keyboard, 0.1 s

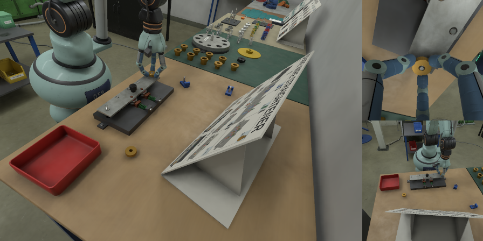R -69 359 632, 0 100 0, -85 0 53, 24, tips 0 -20 146, 15 10 146, -20 11 146. Base. Camera 423, 8 68 73, 99 -12 0

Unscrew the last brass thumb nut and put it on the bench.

> r1 e2 z6 thumb 0 -2 0 index 2 1 0 middle -2 2 0
